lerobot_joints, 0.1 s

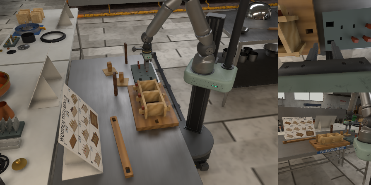R joints 54 21 -17 129 12 31 -26, 177 -357 144, 1 0 -100, -81 -58 -1, 36. Torso joints 582. Base. Camera 1421 211 969, -71 -36 -61, -45 90 -1
{"j1.pos": 54.5, "j2.pos": 20.6, "j3.pos": -16.6, "j4.pos": 129.3, "j5.pos": 11.9, "j6.pos": 31.2, "j7.pos": -26.0, "grip.pos": 33, "t1.pos": 582.1, "forward.pos": 0.0, "left.pos": 0.0, "turn_left.pos": 0.0}

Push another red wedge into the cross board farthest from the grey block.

{"j1.pos": 62.9, "j2.pos": 22.4, "j3.pos": -16.8, "j4.pos": 128.7, "j5.pos": 13.0, "j6.pos": 30.3, "j7.pos": -35.2, "grip.pos": 33, "t1.pos": 582.1, "forward.pos": -0.1, "left.pos": 0.0, "turn_left.pos": 0.0}
